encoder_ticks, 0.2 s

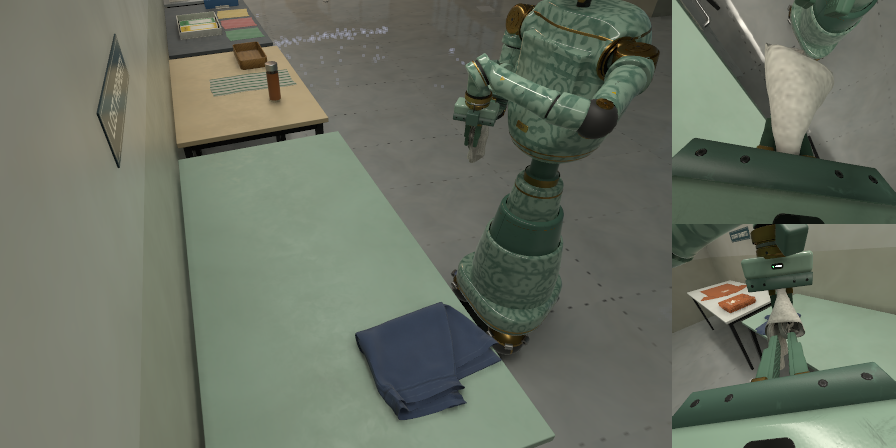R joints 14 -2 -46 132 160 75 158, 383 98 1187, 68 70 -22, 73 -67 12, 12. L joints 84 38 -72 97 135 -126 -31, 462 179 1151, -7 -8 -99, -72 69 0, 13. Torso joints 450. Base. Camera 1156 1180 1791, -21 -75 -63, -95 30 -3
2209,2029,1521,3550,3873,2905,3846,12,2998,2484,1227,3150,3580,609,1693,13,450,0,0,2048

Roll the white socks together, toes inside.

2211,2030,1524,3548,3878,2904,3847,12,2999,2481,1226,3144,3580,609,1693,9,450,-16,6,2056
